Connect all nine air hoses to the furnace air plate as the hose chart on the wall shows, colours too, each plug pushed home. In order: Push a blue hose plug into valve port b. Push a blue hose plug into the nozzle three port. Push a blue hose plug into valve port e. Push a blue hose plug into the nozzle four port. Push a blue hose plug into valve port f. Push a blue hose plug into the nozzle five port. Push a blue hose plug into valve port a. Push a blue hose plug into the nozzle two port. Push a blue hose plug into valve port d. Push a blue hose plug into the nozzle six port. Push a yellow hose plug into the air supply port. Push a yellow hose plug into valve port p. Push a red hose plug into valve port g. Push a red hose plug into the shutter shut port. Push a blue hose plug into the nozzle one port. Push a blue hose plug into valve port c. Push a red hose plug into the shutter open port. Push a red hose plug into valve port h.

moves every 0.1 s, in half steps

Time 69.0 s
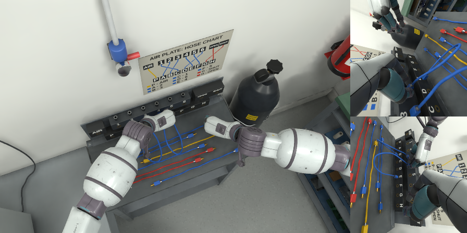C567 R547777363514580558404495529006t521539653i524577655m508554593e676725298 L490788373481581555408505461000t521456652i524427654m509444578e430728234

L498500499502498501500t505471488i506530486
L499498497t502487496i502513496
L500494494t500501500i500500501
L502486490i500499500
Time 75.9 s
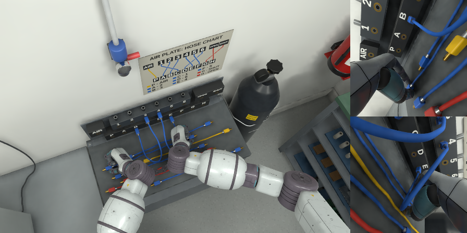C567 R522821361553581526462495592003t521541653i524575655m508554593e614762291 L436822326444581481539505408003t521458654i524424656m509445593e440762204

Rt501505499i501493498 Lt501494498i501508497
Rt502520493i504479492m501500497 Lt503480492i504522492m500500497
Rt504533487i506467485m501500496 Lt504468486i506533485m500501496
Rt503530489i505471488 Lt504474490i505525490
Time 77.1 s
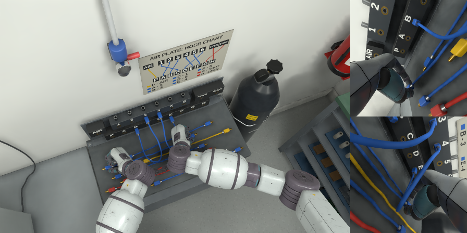C567 R523817361552581526462495592001t519542653i525572655m509555580e616761292 L436817325444581481539505408000t521457653i525427655m509446581e438760203

R500494500
hold
hold
R504498491 L504498489
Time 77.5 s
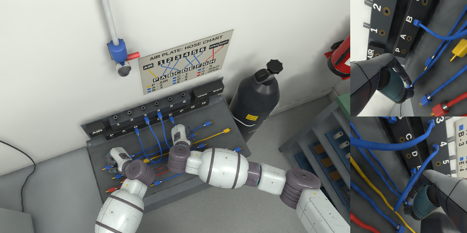C567 R523816361553581526462495592001t519542653i525572655m509556579e616760293 L436817325444581481539505408001t521457653i525427655m509445579e438760203

R510496476 L510496476
R518494455 L517494457
R525490439 L523490442
R531488424t504519494i503480493e543512485 L530488426e480500447
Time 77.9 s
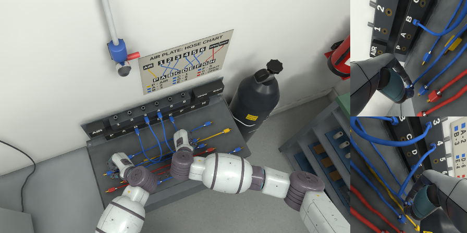C567 R526815352552581526462495592001t519542653i525572655m509556579e621763290 L439815317444581481539505408001t521457653i525427655m509445579e436761197

R532480416501498498500t504523492i503477491 L533482418500502500500t504480493i502520493m500499500e476494441
R530468419501492498500t505527490i504473488 L533468423498504499500t505476491i503523491e475490445
R525454428499488497500t505530488i504470486 L531456433498506499500t505472489i504527489e476484454
R520442445499482497500t507534486i507467484 L529444454497512501500t506469487i506530487
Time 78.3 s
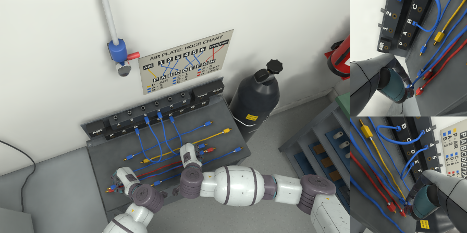C567 R532808336551581530457494590001t519542653i524571655m509555579e632763288 L446809301444581484536506407001t521456653i525427655m509444579e431759185

R514436465498476499500t507537484i507464482 L528436473497516501500t506466485i506533484
R510440485498470499500 L529438492498520499500t507464484i507535483
R509444499498466499500 L530444510498522499500t507465484
R508452512498462499500 L532452523498522499500
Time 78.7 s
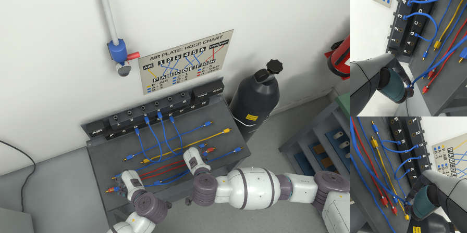C567 R534795332544581540439494579000t517543652i525571655m509555579e642757291 L452796299442581491522505403000t521456652i524427655m509444579e426754182

R509456521498462499500e563448525 L533456530500524500500t506468487i506531486m500500499
R510458523500462500500e565444526 L534458533500524500500t506474490i505526489
R510458523500460500500 L533458535500524500500t505481493i503520493m500500498e489480528
R507460525500460500500 L535462536498526499500t504484495i500517494
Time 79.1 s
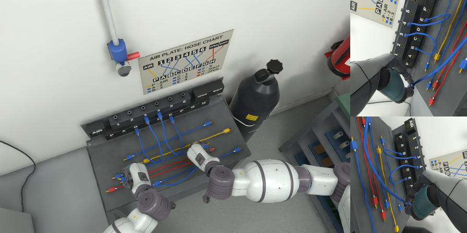C567 R536787336532580550419495559000t517543652i525571655m509556579e655747296 L459788306441581501505505400000t521455652i533427655m509444578e424751187

R506462528499460502500t510536484 L535460538500526500500t505482494i495521492m501500500
R501476529497460501500 L537472541501526498500t506482494i501520492
R496482533497460501500 L539476548501526498500t506480493m500500501
R488492536497460501500 L542482558501526498500t506476491i504523491
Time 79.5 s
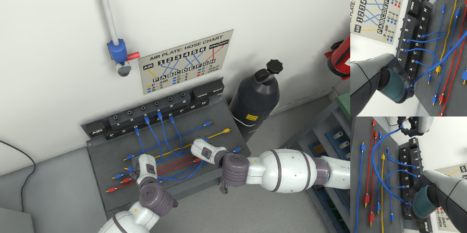C567 R535781342517580557406496534000t517543652i525571655m509556579e666736298 L467781315442580512486505401001t522457653i524427655m509444578e424749193

R484502539499460502500 L544490563501526498500t505473489i504526489
R481510537499458502500 L542494567500524500500t505469487i505530487
R480512539499458502500 L544494567500524500500t506466485i506533485e511492552
R479510541497460501500t511536484 L544494567501526498500t506464484i507535484
